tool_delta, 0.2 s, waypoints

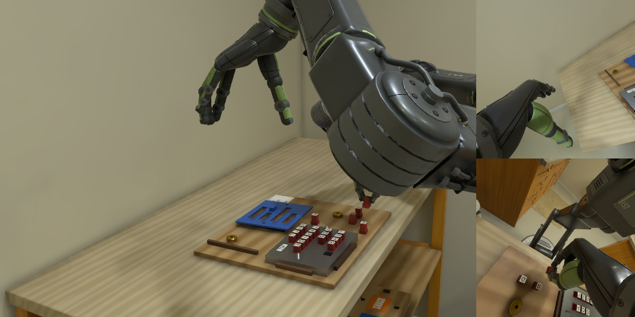R 282 427 1115, -5 100 -1, 81 4 -58, 1, tips 15 34 124, 16 57 125, 7 44 66, -10 41 58, -22 41 53. L 8 147 744, 0 100 0, 91 0 -41, 96, tips 15 12 123, 21 -106 124, 4 -106 125, -13 -107 122, -28 -104 102. Base. Camera 515, -1 27 96, 100 5 0

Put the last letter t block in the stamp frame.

R478494503504499539499t501511496i502489496m500500498r500500499l500501499 L501500499500500500500
